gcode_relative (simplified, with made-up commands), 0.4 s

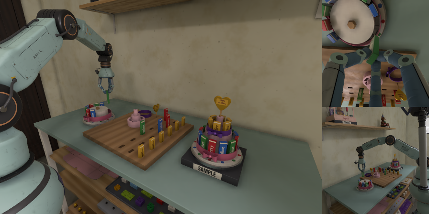R 573 269 1033, -2 1 -100, 87 -50 -3, 7, tips 0 -17 147, 6 6 144, -7 5 144. Base. Camera -73 -555 1286, 79 51 -34, 55 -84 0

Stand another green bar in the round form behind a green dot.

G91 G1 X-0.6 Y-0.1 Z-8.8 A-0.3 B0.4 C0.5 S0.0
